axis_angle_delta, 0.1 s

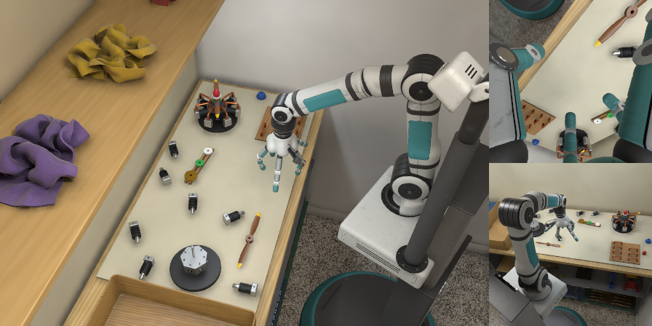R 446 135 241, 0 -1 -100, 98 18 0, 102, tips 0 -61 147, 113 -37 129, 34 46 147, -34 46 147, -113 -37 129. Base. Camera -181 1075 1487, 43 -52 -74, -77 -64 0

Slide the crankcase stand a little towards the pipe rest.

position: 1.1 6.3 0.0; rotation: 0.02 -0.03 -1.00 14.7; gripper: 9.8; thumb: 0.0 0.1 0.0; index: 0.0 0.1 0.0; middle: -0.1 0.0 0.0; ring: 0.1 0.0 0.0; little: 0.0 0.1 0.0
